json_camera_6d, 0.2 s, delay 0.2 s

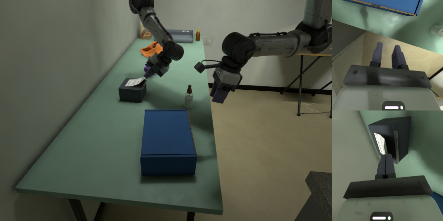R -90 -174 1025, -71 52 48, 69 65 31, 0. L 175 -48 727, -23 81 54, -3 -56 83, 26. Base. Camera 1355, 1 -83 -56
{"right": {"position": [-0.090, -0.174, 1.025], "rotation": [0.154, -0.549, 0.822, 0.692, 0.653, 0.307], "gripper": 0.000}, "left": {"position": [0.175, -0.048, 0.727], "rotation": [-0.972, -0.175, -0.157, -0.033, -0.560, 0.828], "gripper": 0.026}, "base": [0.000, 0.000, 0.000]}

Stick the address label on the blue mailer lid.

{"right": {"position": [-0.083, -0.212, 0.998], "rotation": [0.153, -0.549, 0.822, 0.692, 0.654, 0.307], "gripper": 0.000}, "left": {"position": [0.174, -0.048, 0.726], "rotation": [-0.972, -0.175, -0.157, -0.033, -0.560, 0.828], "gripper": 0.026}, "base": [0.000, 0.000, 0.000]}
